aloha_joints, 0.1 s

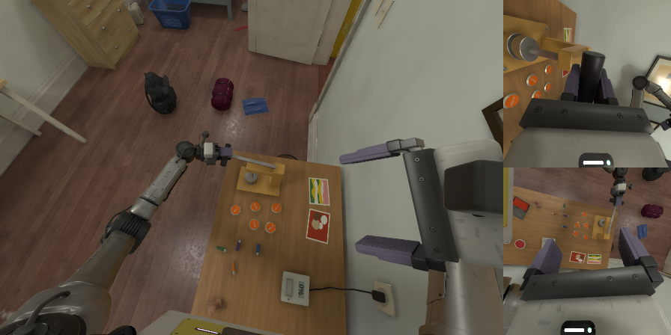R joints 71 23 -16 139 -69 111 -3, 294 -116 713, 7 63 -78, 91 29 31, 94. L joints 22 26 -25 74 -76 59 1, 562 169 258, 28 -91 -29, 0 -30 95, 25. Torso joints 581. Camera 219 10 928, 40 7 -91, 17 -99 0
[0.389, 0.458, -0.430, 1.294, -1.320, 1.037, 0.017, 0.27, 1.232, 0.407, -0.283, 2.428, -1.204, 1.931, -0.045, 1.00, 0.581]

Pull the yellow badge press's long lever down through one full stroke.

[0.386, 0.446, -0.431, 1.250, -1.317, 1.044, -0.030, 0.01, 1.236, 0.407, -0.283, 2.426, -1.201, 1.930, -0.042, 1.00, 0.580]
